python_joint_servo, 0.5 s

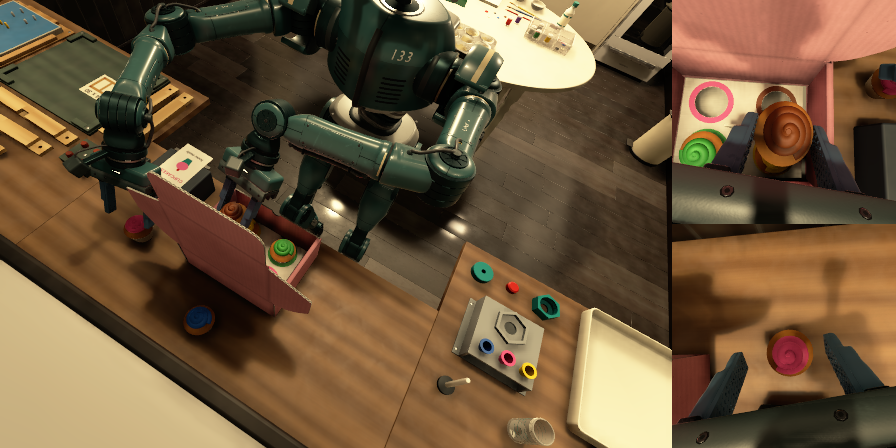R joints 82 39 -77 75 -108 73 25, 643 -236 88, 42 9 -90, 19 -98 0, 75. L joints 96 8 -92 88 -116 80 75, 542 -53 131, 55 -7 -83, -13 -99 -1, 51. Torso joints 397. Base. Camera 788 222 715, -51 -14 -85, -50 85 16
right.servo_j([1.440, 0.684, -1.340, 1.317, -1.887, 1.281, 0.437])
right.gripper.move(0.075)
left.servo_j([1.683, 0.142, -1.603, 1.545, -2.026, 1.401, 1.316])
left.gripper.move(0.051)
torso.move(0.397)
base.move(0.000, 0.000, 0.000)

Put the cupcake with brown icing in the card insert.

right.servo_j([1.355, 0.681, -1.364, 1.300, -1.930, 1.187, 0.441])
right.gripper.move(0.066)
left.servo_j([1.557, 0.095, -1.672, 1.342, -2.116, 1.243, 1.232])
left.gripper.move(0.050)
